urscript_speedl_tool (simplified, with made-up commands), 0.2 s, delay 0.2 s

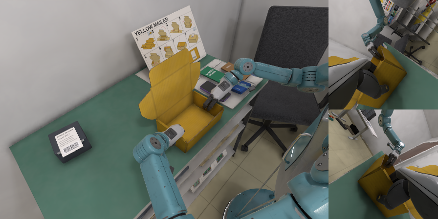R 160 636 601, -40 91 4, -68 -27 -68, 4, tips 14 36 122, 23 54 125, 6 56 124. L 1 636 435, -4 92 40, -68 27 -68, 4, tips 12 -38 123, 20 -56 124, 2 -58 122. Base. Camera 1471, -4 73 68, 100 6 0

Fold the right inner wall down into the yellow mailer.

right: speedl(in_tool([-0.046, 0.035, -0.108, 0.47, 0.43, -0.12]), a=5)
right: rq_move(228)
right: set_thumb([-0.003, -0.011, 0.001])
right: set_index([0.000, 0.007, 0.001])
right: set_middle([0.000, 0.011, 0.002])
left: speedl(in_tool([0.000, 0.000, 0.000, 0.00, 0.00, 0.00]), a=5)
left: rq_move(255)
left: set_thumb([0.007, -0.002, 0.000])
left: set_index([0.000, -0.008, 0.004])
left: set_middle([0.000, 0.000, 0.000])
set_base([0.000, 0.000, 0.00])
